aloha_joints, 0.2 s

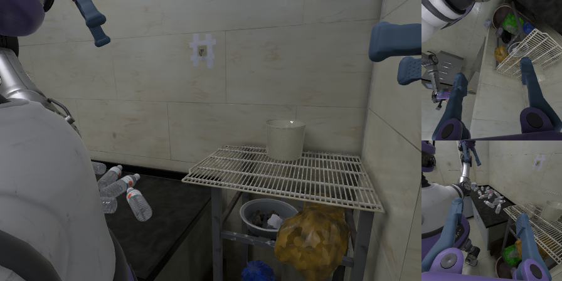R joints 63 22 -14 95 -53 89 -18, 423 -109 1291, -35 93 -7, 92 33 -23, 100. L joints 36 129 39 115 -21 100 48, 164 259 1355, 39 -19 -90, 9 98 -17, 100. Torso joints 229. Camera 148 -276 1287, 38 88 -27, 92 -40 -2
[0.624, 2.249, 0.676, 2.015, -0.370, 1.752, 0.834, 1.00, 1.091, 0.382, -0.247, 1.651, -0.919, 1.552, -0.320, 1.00, 0.229]

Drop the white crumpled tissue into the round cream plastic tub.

[0.601, 2.181, 0.580, 2.114, -0.378, 1.606, 0.940, 1.00, 1.091, 0.382, -0.247, 1.651, -0.919, 1.552, -0.320, 1.00, 0.229]
